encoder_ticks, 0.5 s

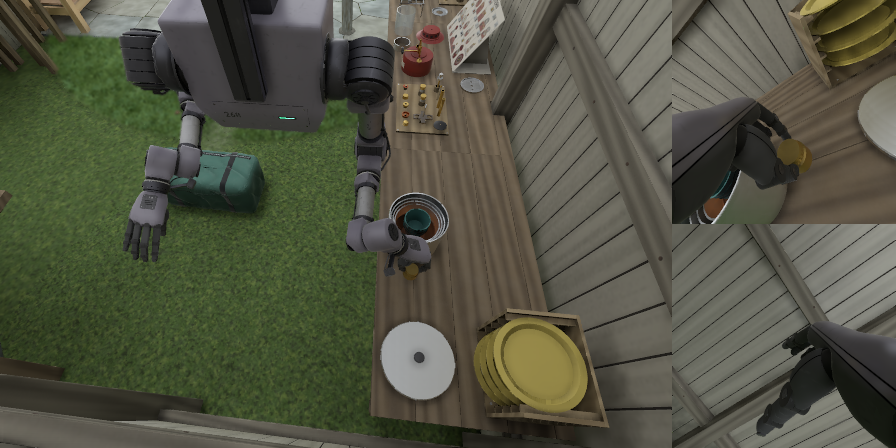R joints -55 14 138 -24 -18 16, 284 -303 1094, 52 -19 -83, 84 26 47, 96, tips 15 -12 123, 26 105 124, 5 106 125, -16 106 122, -40 102 103. L joints -25 4 117 -34 -99 99, 228 400 967, 0 3 -100, 18 -98 -3, 20, tips 14 -22 124, 22 -69 126, 5 -44 64, -12 -42 57, -27 -39 52. Torso joints 642. Base. Camera 628 230 1867, -50 -7 -86, -11 99 -2
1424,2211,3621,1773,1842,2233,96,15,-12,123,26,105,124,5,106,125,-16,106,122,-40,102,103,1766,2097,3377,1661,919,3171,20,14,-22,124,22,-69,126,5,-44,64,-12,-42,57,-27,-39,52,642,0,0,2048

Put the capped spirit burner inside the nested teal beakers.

1424,2210,3622,1775,1842,2230,96,15,-12,123,26,105,124,5,106,125,-16,106,122,-40,102,103,1733,2037,3543,1593,902,2973,5,16,-33,122,22,-59,122,5,-45,63,-12,-42,56,-27,-40,51,642,0,0,2048
